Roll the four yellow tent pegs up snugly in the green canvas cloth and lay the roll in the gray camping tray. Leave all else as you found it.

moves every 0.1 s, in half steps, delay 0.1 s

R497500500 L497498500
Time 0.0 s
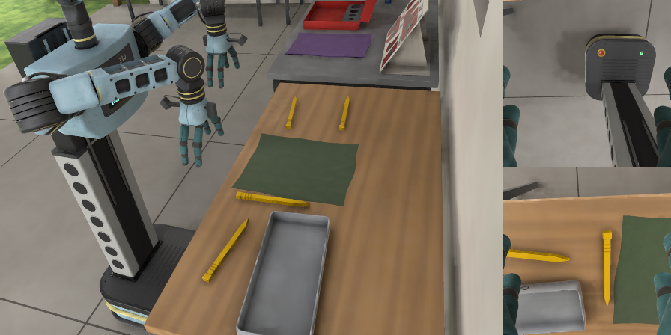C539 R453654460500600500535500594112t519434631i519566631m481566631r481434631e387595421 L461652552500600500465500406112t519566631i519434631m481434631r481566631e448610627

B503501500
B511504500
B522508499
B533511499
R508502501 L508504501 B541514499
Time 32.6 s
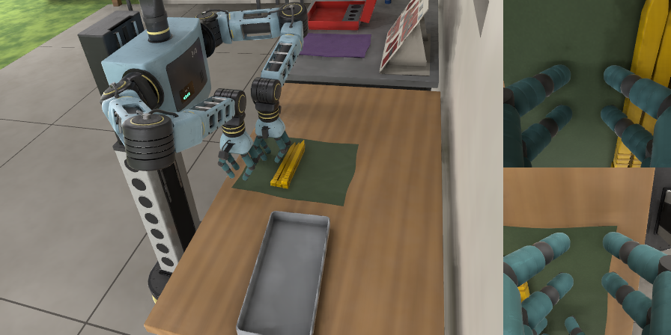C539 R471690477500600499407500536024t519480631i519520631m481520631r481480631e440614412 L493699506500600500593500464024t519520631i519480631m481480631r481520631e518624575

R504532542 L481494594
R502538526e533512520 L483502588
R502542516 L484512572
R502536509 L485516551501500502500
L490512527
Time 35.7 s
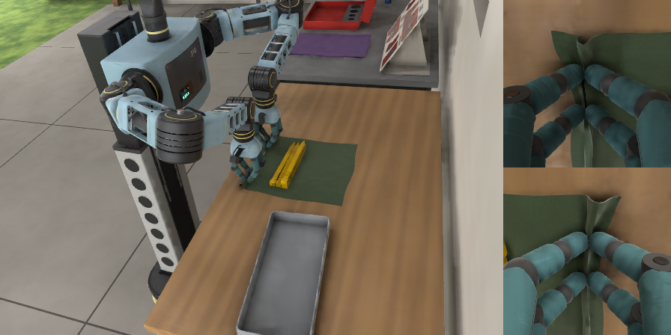C539 R476701485500600500407500536000t519493632i519509632m481507632r481491632e451619418 L492701526500600500593500464000t518505632i519490632m481491632r481506632e517624594

Rt500512495i500483493m500486492r500518492 Lt500489495i500517493m500517492r500484492
Rt500517491i500476487m500478486r500526486 Lt500483491i500525487m500525486r500476485
Rt500518490i500474485m500476485r500527485 Lt500481490i500527485m500527484r500474484
R502496499 L502496499
R509476496 L510478497r500474484
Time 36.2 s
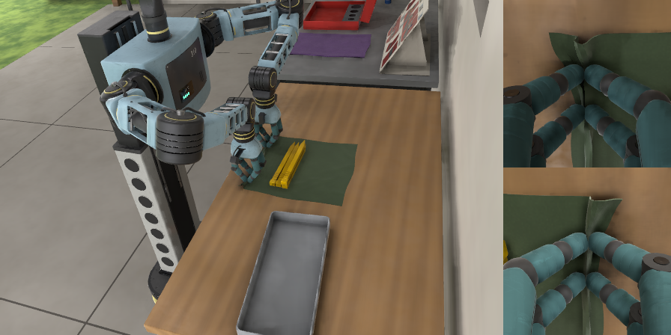C539 R477701485500600500407500536000t518494631i519508631m481506631r481492631e451619418 L492701526500600499593500464000t519505632i519490632m481492632r481504632e517624595

R521454492 L521456492
R533438488 L535438486
R538440487 L536440485
R527460490 L527460490
hold
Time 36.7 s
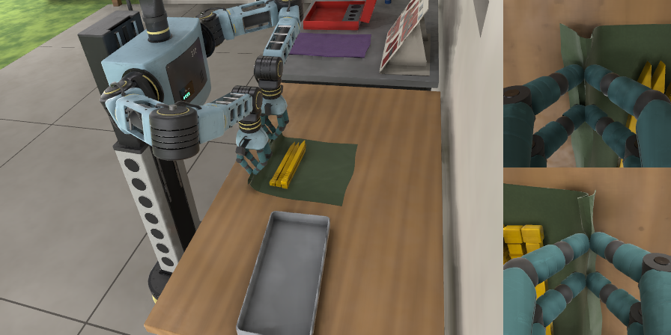C539 R482692482500600500407500536000t518495631i519509632m481506631r481492632e449615418 L498692524500600500593500464000t519505632i519490632m481493632r481503632e517621596

L504494499
hold
hold
hold
hold
hold
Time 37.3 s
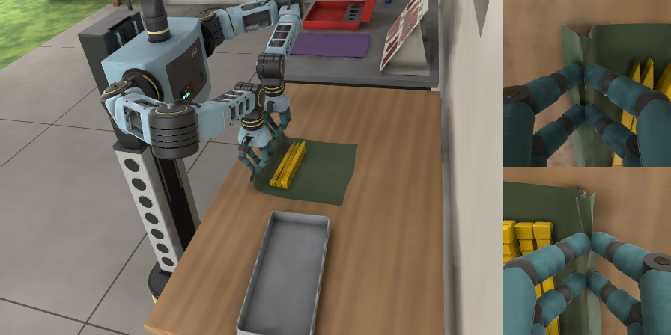C539 R484690482500600500407500536000t518495631i519509632m481506631r481492632e449614417 L499690523500600500593500464000t519505632i519490632m481493632r481503632e517620596

L498502501
hold
hold
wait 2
R524496489 L524496489
R552492479 L552492479
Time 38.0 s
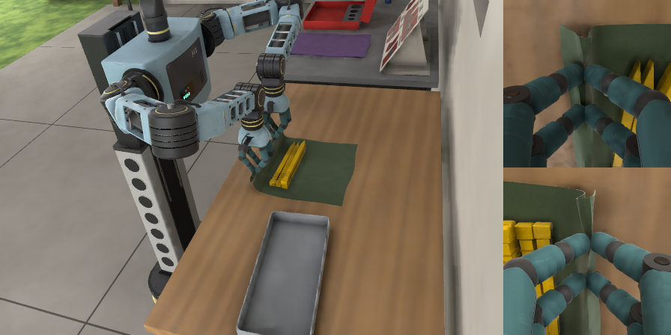C539 R484690482500600500407500536000t518495631i519509632m481506631r481492632e449614417 L499691523500600500593500464000t519505632i519490632m481493632r481503632e517620596

R571492472 L573490471
R577494470 L577494470
R574502472 L576500471
R568510474e518504514 L568510474
R554520479 L554520479e504504475
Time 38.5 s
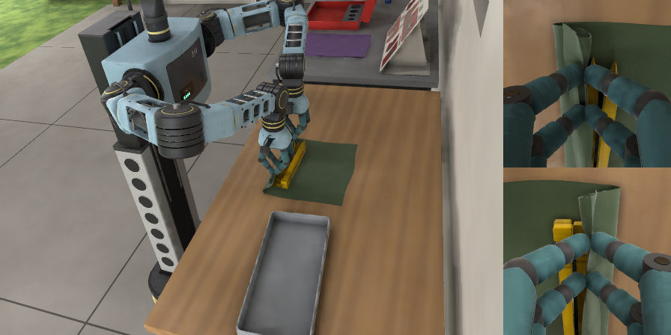C539 R499690476499600500407499536000t518495631i519509632m481506631r481492632e451615419 L514690517499600500593501464000t519505632i519490632m481493632r481503632e517620593

R540526483t501516492 L539526486t500482490r500476485e503506478
R523520490t501510495i500481490m500483490r500519490 L521520492t500488493i500520490m500518490r500484490e502504486
Rt501499498i500495496m500497496r500505496 L508512497t500500497i500506496m500503496r500499496e501508492
Rt500491500i500505499m500508499r500494499 Lt500509499i500496499m500493499r500510499
Rt500489501i500506500m500509500r500492500 L498500501t500510500i500494500m500492500r500511500
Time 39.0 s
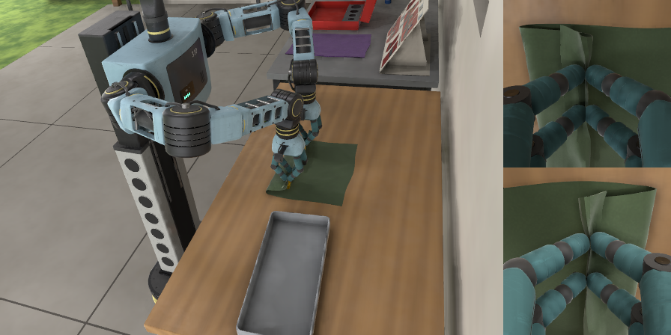C539 R506694473499600500407499536000t518494630i519509631m481507631r481492631e454617421 L521694515499600500593500464000t519507631i519491631m481493631r481505631e518622589

Rt500490502i500508501m500510501r500491501 Lt500510501i500492501r500509501
Rt500496501i500504501m500505501r500495501 Lt500504501i500495501
Rr500499500 Li500498500
R502498499t500496500i500505500m500504500r500495500 L502496499t500504500i500495500m500494500r500506500
R517484492m500504500 L517482492m500494500
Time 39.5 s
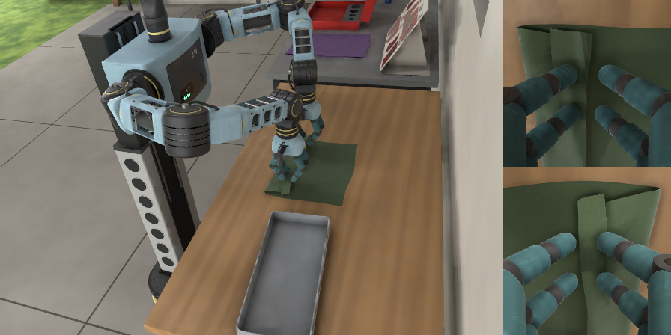C539 R506694473500600500407500536015t518484631i519515631m481516631r481484631e454617421 L521694515500600500593500464015t519516632i519484631m481486631r481515631e518622589

R538472484r500496500 L538472484
R565478474 L566478475
R588496467 L588496467
R600510463 L601510462
R601518462 L603518461
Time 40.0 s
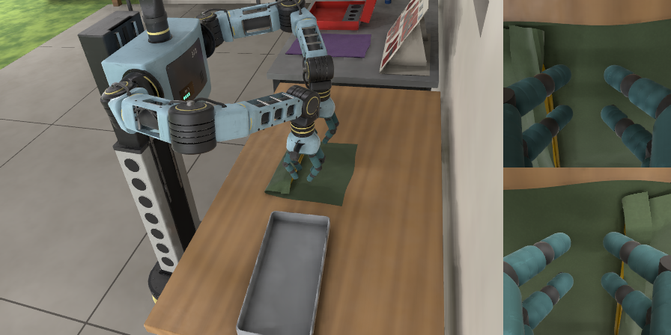C539 R518691469499600500407499536024t518480631i519520631m481520631r481480631e457617424 L533691510499600500593501464024t519520632i519480631m481480631r481520631e518622585

R585526467 L585526467
R564534472 L564532475
R541540482 L541538485
R524540489 L526540491
R512530496 L514530495
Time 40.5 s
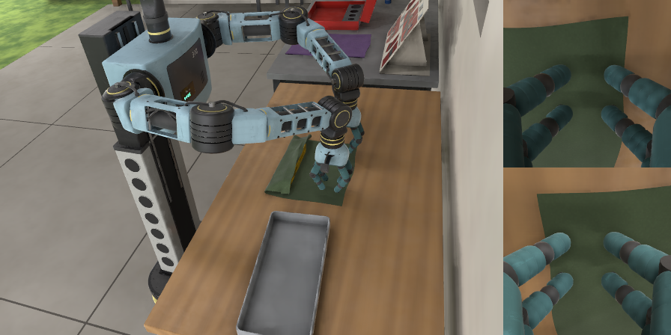C539 R533697463499600500407499536024t518480631i519520631m481520631r481480631e465624433 L549697504499600500593501464024t519520632i519480631m481480631r481520631e518627573

hold
R500504500 L500504500
hold
hold
hold
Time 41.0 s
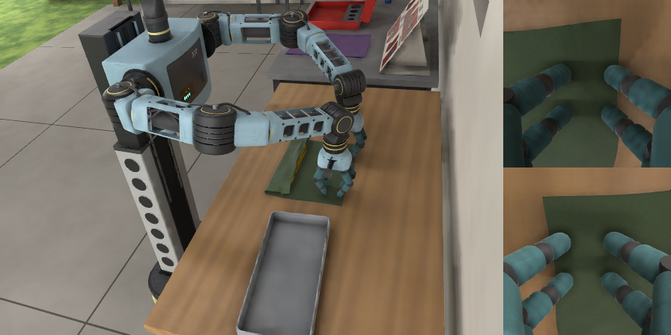C539 R535700462500600500407500536024t518480631i519520631m481520631r481480631e466626434 L550700503500600500593500464024t519520632i519480631m481480631r481520631e518629571

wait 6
R501500502
R507502500 L500500500
R509504498 L500504500
R506510498 L500510500
R502512499 L498512501
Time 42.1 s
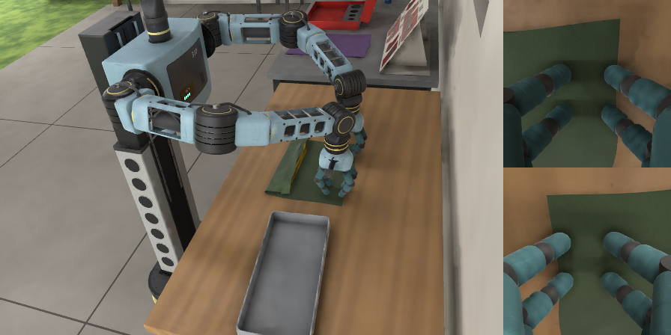C539 R536701462500600500407500536024t518480631i519520631m481520631r481480631e466627435 L551701503500600500593500464024t519520632i519480631m481480631r481520631e518629571

R498510501 L498510501
Rt500505500i500494500m500495500r500505500 L497508502t500494500i500506500m500505500r500495500
R496508501 L496506501t500494500i500505500
R494506502t500505500m500495500 L494506502i500505500m500505500r500495500
R491506502t500505500i500495500m500495500r500505500 L492506503t500494500i500505500m500505500r500495500
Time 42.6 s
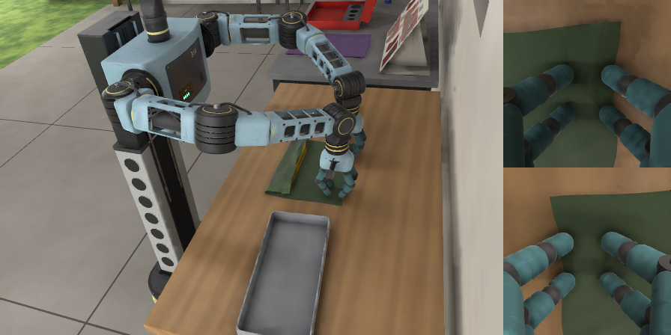C539 R536701462500600500407500536018t518483631i519517631m481517631r481483631e467627436 L550701503500600500593500464017t519517631i519483631m481483631r481517631e518630571

R491506502t500505500i500495500m500495500r500505500 L492506503t500495500i500505500m500505500r500495500
R491504502t500505500i500495500m500495500 L492504503t500495500i500505500m500505500r500495500
R492504503t500505500i500495500m500495500r500505500 L492504503t500495500i500505500m500505500r500495500
R492504503t500505500i500495500m500495500r500505500 L492504503t500495500i500505500m500505500r500495500
R492504503t500505500i500495500m500495500 L492504503t500495500i500505500m500505500r500495500
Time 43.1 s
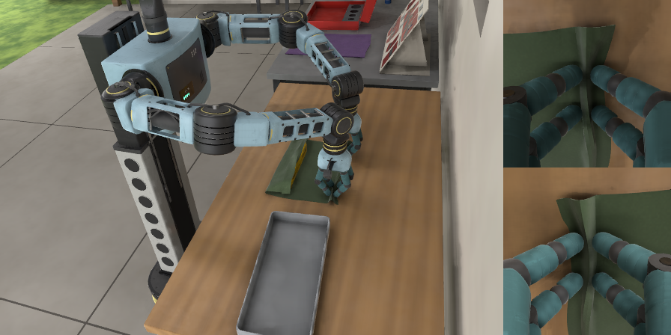C539 R535701463500600500407500536004t518491631i519511631m481511631r481489631e466627435 L549701504500600500593500464004t519509631i519489631m481489631r481511631e518629572

R491504502t500505500i500495500m500495500r500504500 L491504504t500495500i500505500m500505500r500495500
R491504502t500501500i500495500m500495500r500504500 Lt500499500i500505500m500505500r500495500
Ri500494500m500494500r500505500 Li500506500m500506500r500494500
Ri500498499m500493499r500506499 L497504502i500502499m500507499r500493499
Rt500504498i500496498m500496498r500504498 Lt500496498i500504498m500504498r500496498
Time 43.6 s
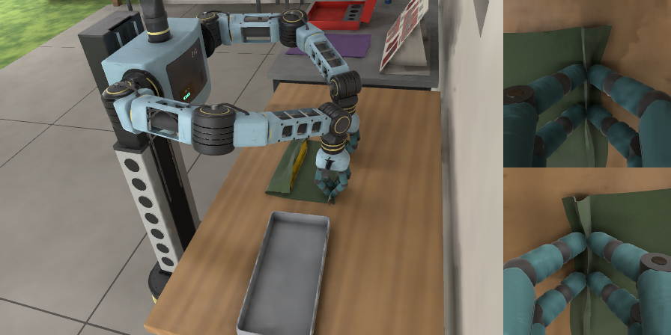C539 R533701463500600500407500536000t518492632i519508632m481507632r481491632e465626434 L548701504500600500593500464000t519508632i519493632m481492632r481508632e518629573

Rt500510496i500487494m500488494r500513494 Lt500490495i500513493m500513493r500486493
Rt500515493i500478489m500479488r500522488 Lt500484493i500522489m500522488r500478488
Rt500519490i500473484m500474484r500527484 Lt500481490i500527484m500527484r500473484
hold
L497504502
R490490503 L492490503
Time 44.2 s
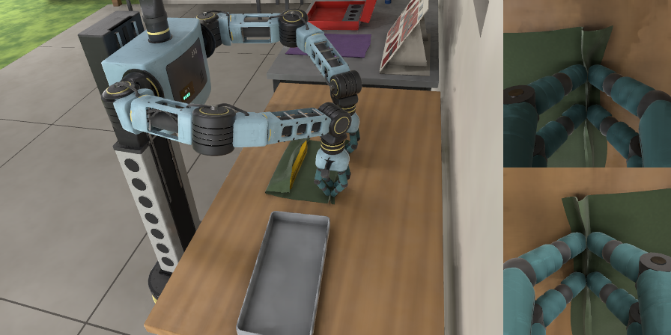C539 R533701463500600500407500536000t518492632i519507632m481506632r481492632e465626434 L548701504500600499593500464000t519507632i519493632m481493632r481507632e518629573

R480470507 L485470506
R467448512 L471450512
R453434517 L456438518
R455446516 L460448517
R471468512
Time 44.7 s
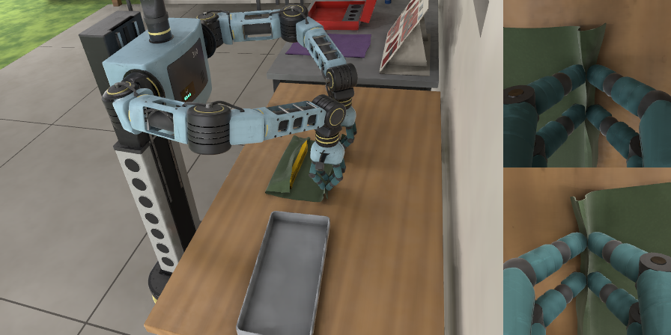C539 R529695465500600500407500536000t518492632i519507632m481506632r481492632e462622430 L544695506500600499593500464000t519507631i519493632m481493632r481507632e519625577

R488488504 L491490504
hold
hold
hold
hold
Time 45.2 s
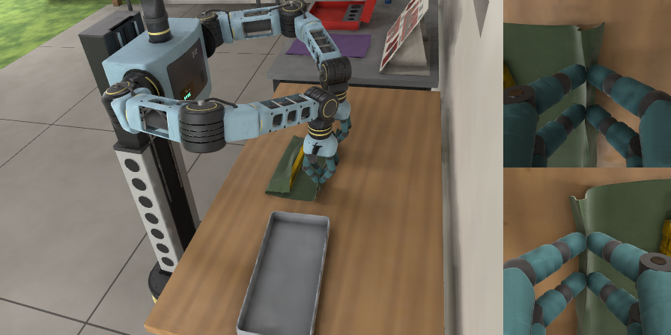C539 R526691466500600500407500536000t518492632i519507632m481506632r481492632e461620428 L542691507500600500593500464000t519507631i519493632m481492633r481506632e519623579

hold
R498498501
hold
hold
hold
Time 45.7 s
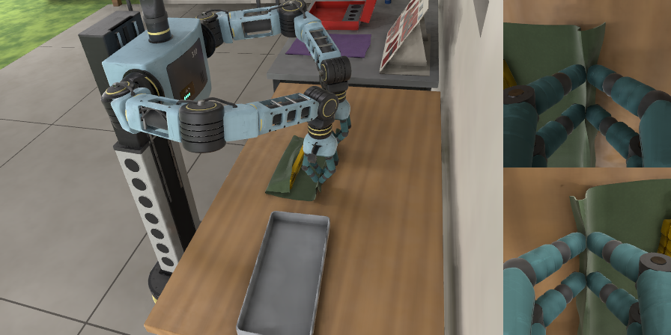C539 R526691466500600500407500536000t518492632i519507632m481506632r481492632e461620428 L542691507500600500593500464000t519507631i519493632m481492633r481506632e519623579

R492496503 L492496503
R473478510 L476478511
R452458519 L452456519
R434442525 L435440526
R424440529 L424438529
